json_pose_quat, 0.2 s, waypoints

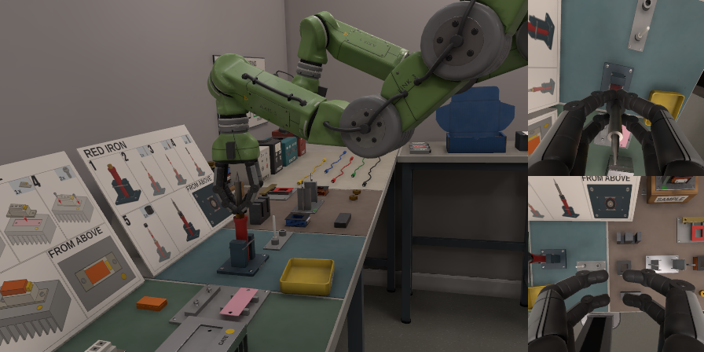R 513 -198 237, 30 0 -95, 0 -100 0, 17, tips 18 -17 131, 18 16 130, -18 16 130, -18 -16 130. L 560 55 132, 0 0 -100, -99 -16 0, 0, tips 19 6 146, 18 -6 146, -18 -7 146, -18 6 146. Base. Camera 211 882 382, 33 -92 -21, -95 -32 -6
{"right": {"position": [0.513, -0.198, 0.237], "rotation": [0.000, 0.989, -0.002, 0.150], "gripper": 0.017, "thumb": [0.018, -0.017, 0.131], "index": [0.018, 0.016, 0.130], "middle": [-0.018, 0.016, 0.130], "ring": [-0.018, -0.016, 0.130]}, "left": {"position": [0.560, 0.055, 0.132], "rotation": [0.001, -0.763, 0.646, 0.001], "gripper": 0.000, "thumb": [0.019, 0.006, 0.146], "index": [0.018, -0.006, 0.146], "middle": [-0.018, -0.007, 0.146], "ring": [-0.018, 0.006, 0.146]}, "base": [0.000, 0.000, 0.000]}

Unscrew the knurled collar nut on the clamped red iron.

{"right": {"index": [0.018, 0.017, 0.131], "middle": [-0.018, 0.017, 0.131], "ring": [-0.018, -0.017, 0.131]}, "left": {"position": [0.560, 0.055, 0.133], "rotation": [0.001, -0.762, 0.648, 0.001], "thumb": [0.019, 0.002, 0.144], "index": [0.018, -0.001, 0.143], "middle": [-0.018, -0.001, 0.143], "ring": [-0.018, 0.001, 0.143]}}
